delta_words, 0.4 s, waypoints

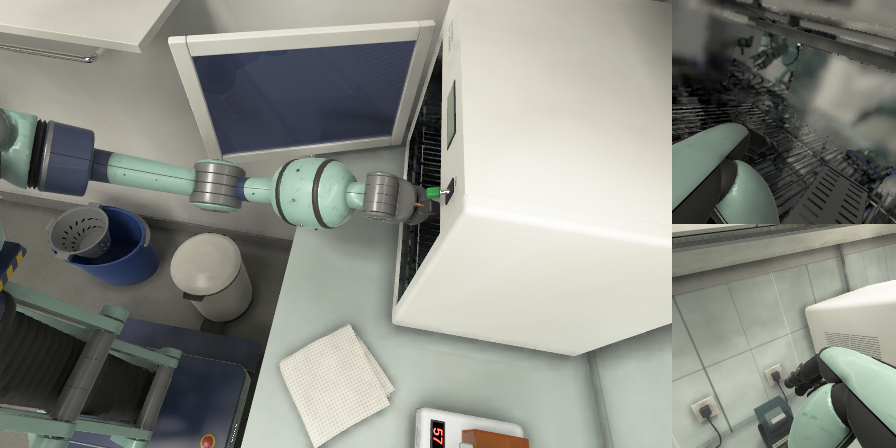R -130 342 -225, 73 58 36, 56 -19 -81, 96, tips 15 -12 123, 21 106 124, 4 106 125, -13 107 122. L 290 572 325, 64 62 -45, -60 3 -80, 96, tips 17 31 114, 23 -120 117, 4 -126 121, -14 -124 114. Camera 723, 5 85 52, 100 -6 0

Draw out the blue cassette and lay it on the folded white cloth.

R right 0 tipaway 0 L right 38 down 23 near 33 tipaway 2 cw 2 tipleft 1 close 1t500499500i501497497m500501500r500500500
